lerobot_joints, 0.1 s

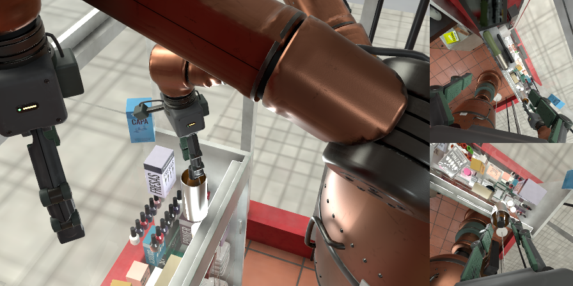R joints 1 123 -3 144 113 -66 47, 315 -396 1054, -11 0 -99, 0 -100 0, 48. L joints 137 13 -99 37 140 -105 53, 579 -106 1390, 0 0 -100, 0 -100 0, 138. Torso joints 450. Camera 553 279 1784, -29 -67 -69, -92 40 0
{"right_j1.pos": 1.5, "right_j2.pos": 123.2, "right_j3.pos": -2.7, "right_j4.pos": 143.9, "right_j5.pos": 113.5, "right_j6.pos": -66.2, "right_j7.pos": 47.0, "right_grip.pos": 35, "left_j1.pos": 137.5, "left_j2.pos": 13.3, "left_j3.pos": -98.5, "left_j4.pos": 37.2, "left_j5.pos": 140.5, "left_j6.pos": -105.1, "left_j7.pos": 52.7, "left_grip.pos": 100, "t1.pos": 450.5}

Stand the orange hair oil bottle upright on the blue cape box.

{"right_j1.pos": -6.6, "right_j2.pos": 125.9, "right_j3.pos": 0.2, "right_j4.pos": 144.0, "right_j5.pos": 110.9, "right_j6.pos": -60.2, "right_j7.pos": 47.3, "right_grip.pos": 35, "left_j1.pos": 137.5, "left_j2.pos": 13.3, "left_j3.pos": -98.5, "left_j4.pos": 37.3, "left_j5.pos": 140.5, "left_j6.pos": -105.1, "left_j7.pos": 52.8, "left_grip.pos": 100, "t1.pos": 451.0}
